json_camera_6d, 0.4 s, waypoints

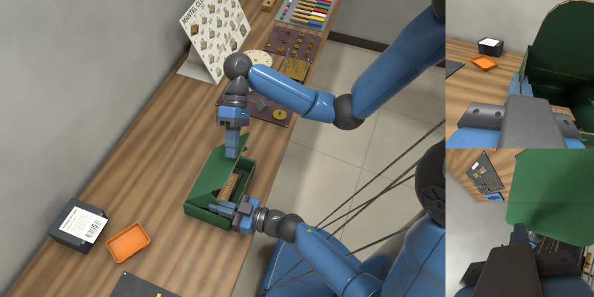R 23 12 894, -7 99 15, 49 -9 87, 0. L -24 162 959, -92 -22 32, 36 -77 53, 6. Base. Camera 1806, 1 -59 -81
{"right": {"position": [0.023, 0.012, 0.894], "rotation": [-0.867, -0.137, 0.479, 0.493, -0.094, 0.865], "gripper": 0.000}, "left": {"position": [-0.024, 0.162, 0.959], "rotation": [-0.130, -0.605, -0.786, 0.363, -0.767, 0.530], "gripper": 0.006}, "base": [0.000, 0.000, 0.000]}

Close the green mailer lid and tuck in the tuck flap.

{"right": {"position": [0.029, 0.017, 0.898], "rotation": [-0.871, -0.121, 0.476, 0.488, -0.097, 0.868], "gripper": 0.000}, "left": {"position": [-0.024, 0.162, 0.959], "rotation": [-0.128, -0.604, -0.786, 0.360, -0.767, 0.531], "gripper": 0.000}, "base": [0.000, 0.000, 0.000]}
